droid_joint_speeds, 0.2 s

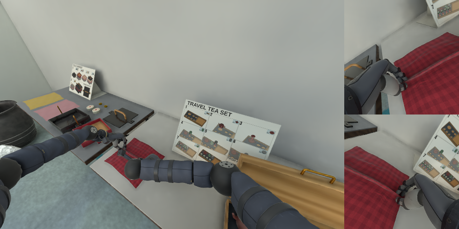R joints 61 -10 -94 72 24 -93 121, 514 138 16, 12 13 -98, 85 -53 3, 7, tips 16 35 125, 24 55 125, 7 57 125, -10 40 66, -21 39 59. L joints 67 49 -89 59 120 -38 -40, 635 328 16, -6 -16 -98, -85 52 -3, 4, tips 15 -34 125, 24 -51 126, 7 -53 125, -10 -40 66, -21 -39 60. Torso joints 709. Base. Camera 136 4 637, 81 4 -58, 5 -100 0

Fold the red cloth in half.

[0.00, 0.00, 0.00, 0.00, 0.00, 0.00, 0.00, 1.00, 0.002, 0.017, -0.001, 0.000, -0.015, -0.002, 0.000, -0.018, 0.002, 0.000, 0.000, 0.000, 0.000, 0.000, 0.000, 0.00, 0.00, 0.00, 0.00, 0.00, 0.00, -0.01, 1.00, 0.001, -0.006, 0.003, 0.000, 0.007, 0.000, 0.000, 0.014, 0.001, 0.000, 0.000, 0.000, 0.000, 0.000, 0.000, 0.000, 0.000, 0.000, 0.00]
